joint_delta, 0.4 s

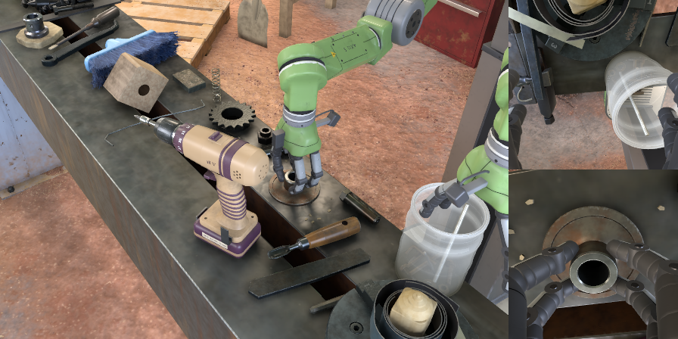R joints -19 3 59 38 137 123 66, 536 -41 907, 0 0 -100, 0 100 0, 24, tips 18 -20 147, 18 20 147, -18 21 147, -18 -19 147. L joints 19 -5 95 26 69 -158 140, 502 340 1083, 0 0 -100, 0 -100 0, 126, tips 18 74 147, 18 -74 147, -18 -74 147, -18 74 147. Torso joints 775. Camera 994 608 1627, -37 -65 -66, -87 49 0

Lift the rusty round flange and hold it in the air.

R500499507499495508495481t500525488i500467483m500466483r500533483 L498498502500502498494493t500492500i500509500m500509500r500491500
